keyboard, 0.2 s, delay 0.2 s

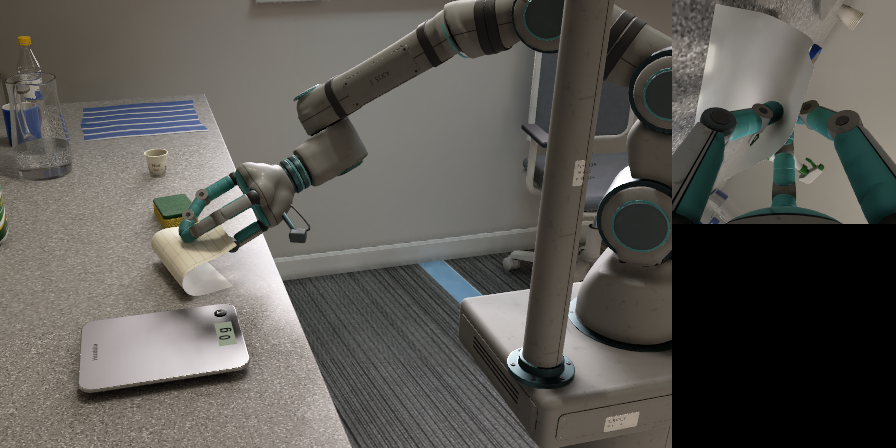R -232 538 1125, -84 38 -39, -35 -92 -16, 1, tips 0 -12 179, 8 5 178, -9 5 178. Camera 1521, 0 42 91, 100 0 0

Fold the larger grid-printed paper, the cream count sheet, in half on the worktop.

> a1 f7 x1 index 0 0 1
